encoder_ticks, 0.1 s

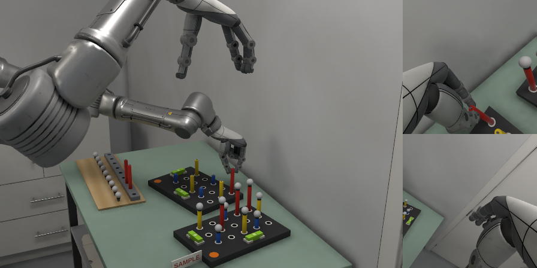R joints 65 91 -20 93 -91 96 -159, 538 -427 564, 0 0 -100, 100 0 0, 104, tips 9 -10 133, 25 112 135, 7 113 135, -11 113 131. L joints 62 20 -59 60 35 -58 49, 835 59 105, 1 0 -100, -99 13 -1, 0, tips 17 -39 134, 18 -61 135, 7 -49 68, -12 -47 60. Torso joints 831. Base. Camera 148 -1282 792, 37 86 -36, 92 -40 0
2785,3080,1824,3110,1014,3141,239,104,9,-10,133,25,112,135,7,113,135,-11,113,131,2756,2274,1373,2736,2451,1383,2606,0,17,-39,134,18,-61,135,7,-49,68,-12,-47,60,831,0,0,2048

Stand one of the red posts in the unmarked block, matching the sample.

2785,3080,1824,3110,1014,3141,239,104,9,-10,133,25,112,135,7,113,135,-11,113,131,2751,2274,1372,2737,2445,1386,2609,0,17,-53,130,20,-47,130,7,-48,68,-11,-46,60,831,0,0,2048
